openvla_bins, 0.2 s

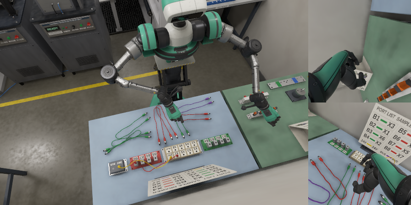R 160 89 1071, 30 34 89, 40 80 -44, 41, tips 15 9 117, 15 85 118, 6 43 74, -10 40 66, -21 39 59. L 782 107 1093, 75 20 63, -16 -87 47, 14, tips 17 -26 106, 18 -67 107, 6 -43 74, -10 -40 66, -21 -39 60. Base. Camera 2021, -3 -47 -88

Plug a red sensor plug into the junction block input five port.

170 130 140 131 144 137 110 128 128 128 128 128 128 128 128 128 128 128 128 128 128 128 128 128 128 128 128 128 40 128 128 128 128 128 128 128 128 128 128 128 128 128 128 128 128 128 128
